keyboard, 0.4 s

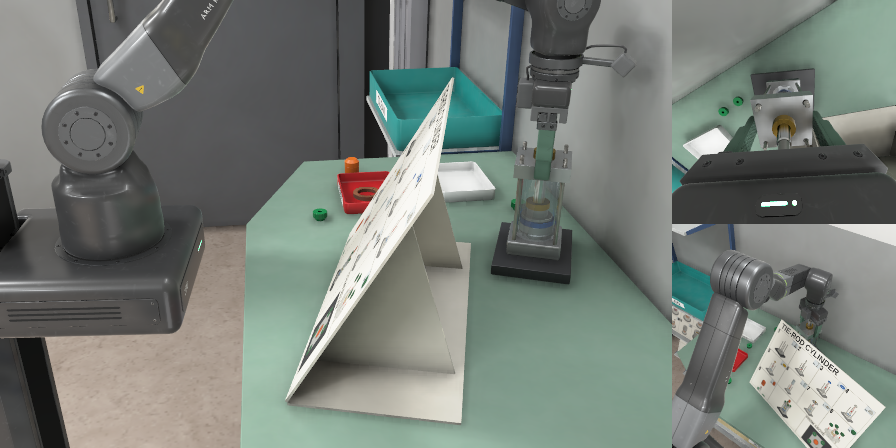R 290 374 970, 0 100 0, -29 0 -96, 76. Base. Camera 531, -1 44 90, 100 2 0

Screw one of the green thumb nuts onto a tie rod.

> r2 z14
